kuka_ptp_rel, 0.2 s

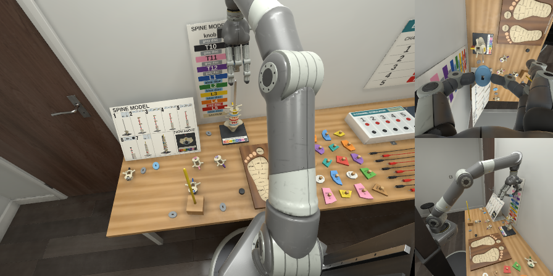R joints 54 38 23 46 -56 123 144, 527 -440 435, -1 2 -100, -72 70 2, 29, tips 0 -29 158, 30 97 175, 0 23 160, -30 98 174. Torso joints 710. Base. Camera 122 156 858, 46 -44 -77, -76 -64 -8

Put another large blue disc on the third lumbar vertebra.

PTP_REL {A1 1.82, A2 -1.34, A3 1.12, A4 4.49, A5 3.29, A6 -5.35, A7 3.22}
GRIP(14.8)
